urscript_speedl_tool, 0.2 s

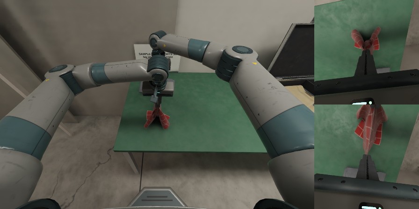R 7 480 571, 0 100 -7, -100 0 2, 2. L 3 478 416, 0 97 23, -100 -1 2, 2. Base. Head 0 49. Camera 685, 0 75 66, 100 0 0

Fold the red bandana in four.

speedl(in_tool([0.005, 0.000, -0.076, 0.00, 0.00, 0.00]), a=5) # right
rq_move(245) # right
speedl(in_tool([-0.023, 0.002, -0.080, 0.00, 0.00, 0.00]), a=5) # left
rq_move(255) # left
set_base([0.000, 0.000, 0.00])
set_head([0.00, 0.00])
